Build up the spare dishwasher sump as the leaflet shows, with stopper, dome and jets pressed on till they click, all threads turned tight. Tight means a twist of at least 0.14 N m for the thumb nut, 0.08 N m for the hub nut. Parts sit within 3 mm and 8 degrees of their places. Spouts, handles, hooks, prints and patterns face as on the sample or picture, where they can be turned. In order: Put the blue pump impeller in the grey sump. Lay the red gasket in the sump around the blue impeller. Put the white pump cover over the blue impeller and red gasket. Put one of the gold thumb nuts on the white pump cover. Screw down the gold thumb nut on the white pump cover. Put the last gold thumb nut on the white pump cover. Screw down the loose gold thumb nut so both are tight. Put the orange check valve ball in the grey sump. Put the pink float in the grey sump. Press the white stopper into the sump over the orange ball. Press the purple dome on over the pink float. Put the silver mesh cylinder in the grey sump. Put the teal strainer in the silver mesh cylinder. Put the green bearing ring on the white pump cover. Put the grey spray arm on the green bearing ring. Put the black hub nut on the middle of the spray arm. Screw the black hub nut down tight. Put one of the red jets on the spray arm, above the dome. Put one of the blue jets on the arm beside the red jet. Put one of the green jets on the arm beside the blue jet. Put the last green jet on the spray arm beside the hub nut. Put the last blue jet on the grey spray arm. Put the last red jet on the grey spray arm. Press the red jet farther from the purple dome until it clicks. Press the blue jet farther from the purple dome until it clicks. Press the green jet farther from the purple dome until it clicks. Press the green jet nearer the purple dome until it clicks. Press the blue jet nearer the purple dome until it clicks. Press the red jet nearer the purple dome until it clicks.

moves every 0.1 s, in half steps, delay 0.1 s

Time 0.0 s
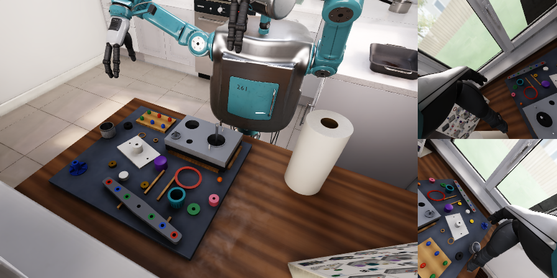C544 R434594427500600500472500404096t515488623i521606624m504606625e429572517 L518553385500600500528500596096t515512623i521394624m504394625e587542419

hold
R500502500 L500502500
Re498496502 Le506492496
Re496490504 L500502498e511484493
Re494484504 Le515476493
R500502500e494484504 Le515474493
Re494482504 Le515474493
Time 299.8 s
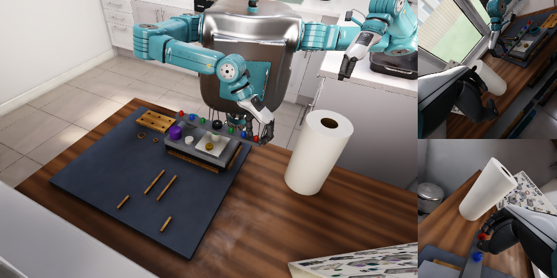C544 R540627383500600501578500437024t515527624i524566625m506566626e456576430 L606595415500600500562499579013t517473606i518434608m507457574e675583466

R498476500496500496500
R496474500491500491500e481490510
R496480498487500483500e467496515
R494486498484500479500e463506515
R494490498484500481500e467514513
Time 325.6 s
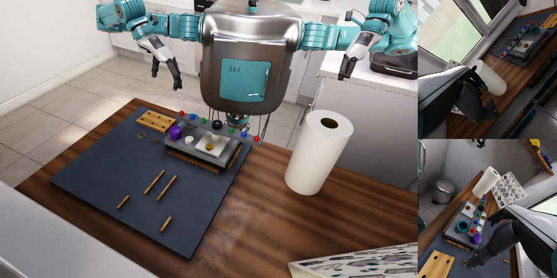C544 R468602421500600500578500437096t515490624i521605624m504602625e408579489 L606595415500600500562499579013t517473606i518434608m507457574e675583466

Rm500504500
hold
hold
hold
hold
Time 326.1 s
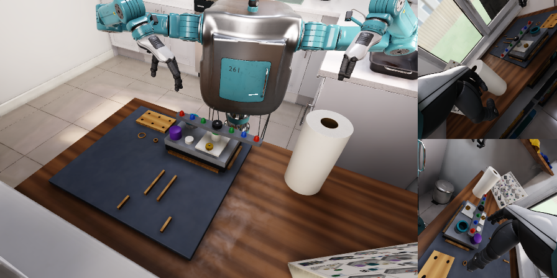C544 R468602421500600500578500437096t515488623i521606624m504606625e408579489 L606595415500600500562499579013t517473606i518434608m507457574e675583466

hold
hold
hold
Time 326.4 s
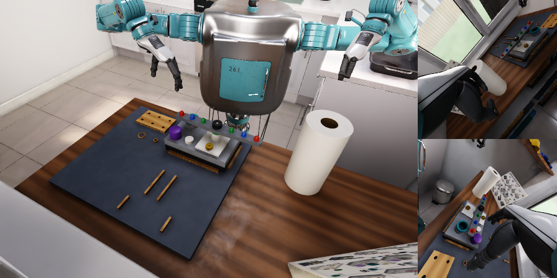C544 R468602421500600500578500437096t515488623i521606624m504606625e408579489 L606595415500600500562499579013t517473606i518434608m507457574e675583466

hold
hold
hold
hold
hold
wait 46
done
